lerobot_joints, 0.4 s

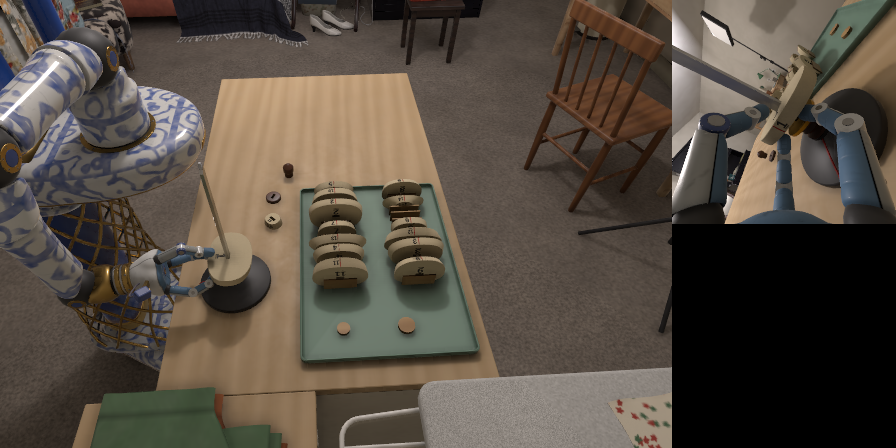R joints 96 78 -1 109 75 90 -6, 267 -296 86, 99 16 2, 1 1 -100, 38, tips 0 -28 147, 23 13 146, -23 14 146. Torso joints 590. Base. Camera 475 -846 803, 5 66 -75, 100 -8 0
{"j1.pos": 95.8, "j2.pos": 77.5, "j3.pos": -1.1, "j4.pos": 108.8, "j5.pos": 74.8, "j6.pos": 90.4, "j7.pos": -5.7, "grip.pos": 27, "thumb_x.pos": 0.0, "thumb_y.pos": -27.7, "thumb_z.pos": 146.8, "index_x.pos": 22.7, "index_y.pos": 13.2, "index_z.pos": 146.1, "middle_x.pos": -23.5, "middle_y.pos": 13.8, "middle_z.pos": 146.5, "t1.pos": 590.2, "forward.pos": 0.0, "left.pos": 0.0, "turn_left.pos": 0.0}

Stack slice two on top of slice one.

{"j1.pos": 97.4, "j2.pos": 77.4, "j3.pos": -2.9, "j4.pos": 107.3, "j5.pos": 72.2, "j6.pos": 92.1, "j7.pos": -5.1, "grip.pos": 27, "thumb_x.pos": 0.0, "thumb_y.pos": -27.0, "thumb_z.pos": 147.0, "index_x.pos": 23.1, "index_y.pos": 13.1, "index_z.pos": 146.2, "middle_x.pos": -23.2, "middle_y.pos": 13.7, "middle_z.pos": 146.8, "t1.pos": 590.2, "forward.pos": 0.2, "left.pos": 0.1, "turn_left.pos": 0.0}
